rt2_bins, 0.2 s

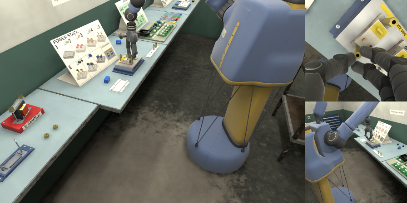R 729 -97 927, -1 0 -100, 27 -96 0, 0, tips 0 -11 176, 15 14 178, -15 1 174. Base. Camera 751 1184 1579, -10 -77 -63, -99 11 3

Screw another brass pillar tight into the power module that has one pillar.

0 128 130 128 129 128 52 255 128 128 128 128 128 128 128 128 128 128 128 128
